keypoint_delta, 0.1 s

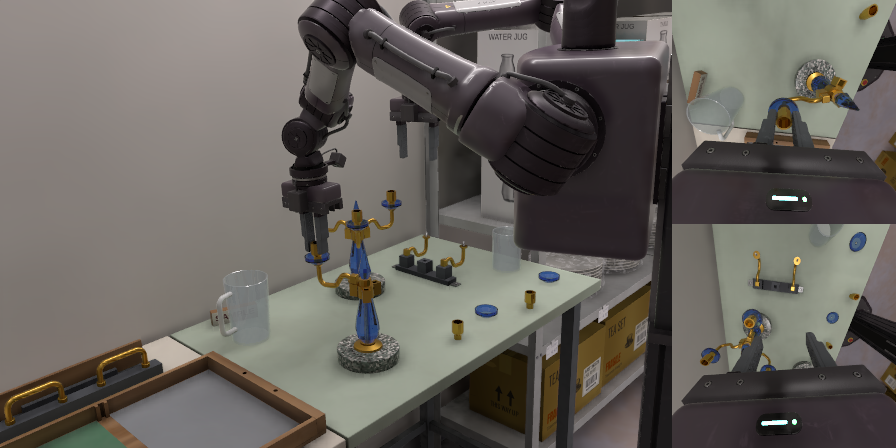R 162 322 1485, 1 100 0, 82 -1 -57, 62. L -60 426 1206, 3 100 -1, 74 -3 -68, 22. Base. Camera 638, -2 30 95, 100 6 0

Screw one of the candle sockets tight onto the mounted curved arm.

R500500500 L501501500482500498514499505 B500500500
